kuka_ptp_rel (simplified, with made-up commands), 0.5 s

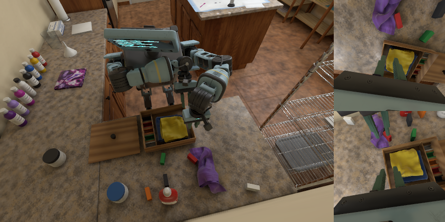R joints 147 -7 -85 89 83 -99 94, 467 116 1096, 56 -5 -82, -1 -100 5, 22. L joints 145 16 -96 61 114 -102 46, 592 114 1092, -4 -4 -100, 0 -100 4, 22. Torso joints 362. Base. Camera 949 -45 1763, -57 7 -82, 19 98 -5

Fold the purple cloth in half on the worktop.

L: PTP_REL {A1 -1.90, A2 -0.97, A3 0.35, A4 -1.79, A5 -2.81, A6 1.02, A7 -9.18}
L: GRIP(33.8)
